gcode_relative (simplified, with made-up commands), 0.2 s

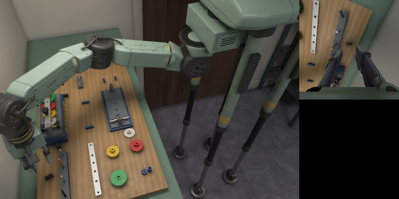R 823 217 115, 0 0 -100, 96 27 0, 38. Base. Camera 634 658 791, -22 -63 -74, -95 33 1

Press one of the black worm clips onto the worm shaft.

G91 G1 X0.3 Y-0.4 Z-22.0
